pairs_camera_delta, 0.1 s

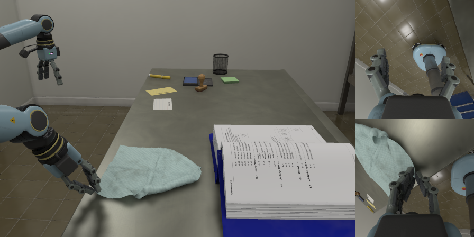R -203 164 757, 40 67 62, -69 67 -29, 2. L -513 -149 1299, 0 92 40, 76 26 -60, 104. Camera 478, 0 -92 -40

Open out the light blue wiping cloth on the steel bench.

R: position x=-1 y=+0 z=+0 grip=+24 | L: position x=+0 y=+0 z=+0
